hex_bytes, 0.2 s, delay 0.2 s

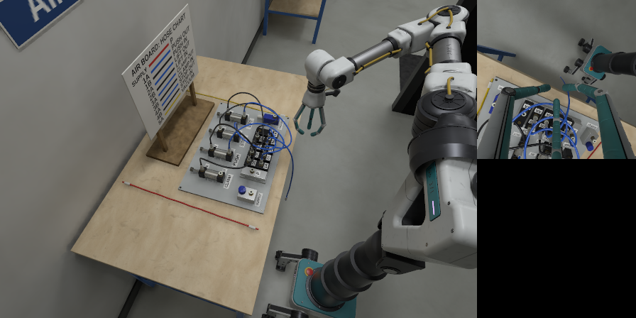R 272 833 698, 6 99 -9, -33 -7 -94, 30, tips 0 -21 199, 18 10 199, -18 11 199. Base. Camera 1841, 0 83 56, 100 1 0

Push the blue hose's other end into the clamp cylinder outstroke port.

8307ADA627C5729AC0D9B8007E080682981B8107D181880D800800800
